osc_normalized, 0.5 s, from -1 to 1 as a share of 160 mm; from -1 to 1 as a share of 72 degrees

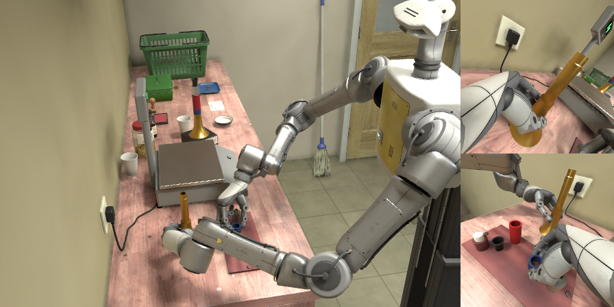R 566 -32 29, -17 35 -92, 90 43 0, 27, tips 15 27 134, 26 70 136, 7 71 135, -11 43 71. L 723 28 65, -21 -87 -45, -97 23 0, 29, tips 14 -24 134, 25 -67 136, 7 -71 134, -11 -69 131. Base. Camera 526 1115 941, 4 -87 -49, -100 -2 -4

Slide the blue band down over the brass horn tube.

[0.019, 0.006, 0.256, -0.006, 0.000, -0.007, 0.78, -0.004, 0.011, -0.004, 0.003, -0.008, -0.001, 0.000, -0.011, 0.002, 0.000, -0.005, -0.028, 0.000, 0.000, 0.000, 0.000, 0.000, 0.000, 0.74, 0.000, 0.000, 0.000, 0.000, 0.000, 0.000, 0.000, 0.000, 0.000, 0.000, 0.000, 0.000, 0.000, 0.000, 0.000]
